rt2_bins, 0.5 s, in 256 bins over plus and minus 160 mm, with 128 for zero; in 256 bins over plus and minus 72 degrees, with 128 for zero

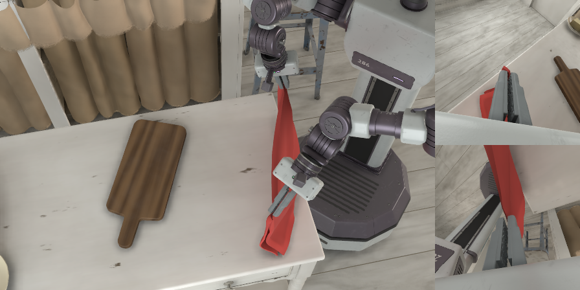R 292 -213 980, -22 20 -95, 44 -85 -28, 5. L 660 -41 989, 79 -14 -60, -15 -99 3, 4. Camera 1166 153 2175, -43 -30 -85, -55 83 -1

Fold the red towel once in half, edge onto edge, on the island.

0 154 76 75 133 108 124 239 153 74 74 127 125 117 241
